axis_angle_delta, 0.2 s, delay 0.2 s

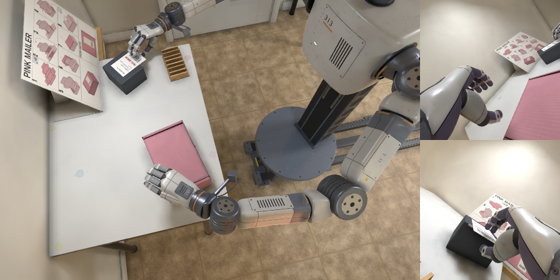R 611 -460 878, 75 22 -62, 59 18 78, 33, tips 15 23 124, 24 71 125, 6 71 125, -10 40 66, -22 39 59. L 735 68 963, 33 -58 -75, -38 64 -67, 55, tips 15 -12 124, 21 -82 125, 4 -82 125, -13 -82 121, -28 -84 109. Camera 717 344 1761, -18 -36 -92, -87 49 -2

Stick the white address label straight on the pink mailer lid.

right position: 0.0 0.0 0.0; gripper: 1.9; thumb: 0.0 0.7 0.0; index: 0.0 -0.7 0.0; middle: 0.0 -0.9 0.0; ring: 0.0 0.0 0.0; little: 0.0 0.0 0.0
left position: 0.0 0.0 0.0; gripper: 9.6; thumb: 0.0 2.4 -0.2; index: 0.0 -2.0 0.0; middle: 0.0 -2.5 0.0; ring: 0.0 -2.2 0.0; little: 0.0 -1.9 -0.7
